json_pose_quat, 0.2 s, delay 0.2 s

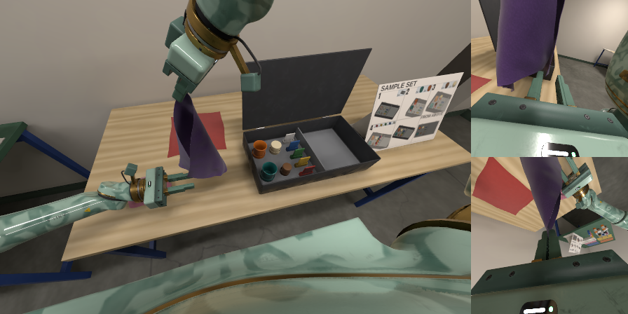R 421 21 422, 32 51 -80, -85 52 0, 2. L 367 68 166, 1 -100 -7, -100 -1 0, 26. Base. Head -14 55. Camera 122 -17 605, 56 -14 -82, -24 -97 0
{"right": {"position": [0.421, 0.021, 0.422], "rotation": [0.277, -0.464, 0.828, 0.152], "gripper": 0.002}, "left": {"position": [0.367, 0.068, 0.166], "rotation": [0.479, 0.521, -0.515, 0.483], "gripper": 0.026}, "base": [0.000, 0.000, 0.000], "head": [-0.242, 0.961]}

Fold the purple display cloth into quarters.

{"right": {"position": [0.421, 0.021, 0.423], "rotation": [0.277, -0.464, 0.827, 0.152], "gripper": 0.000}, "left": {"position": [0.367, 0.049, 0.165], "rotation": [0.478, 0.522, -0.515, 0.484]}}
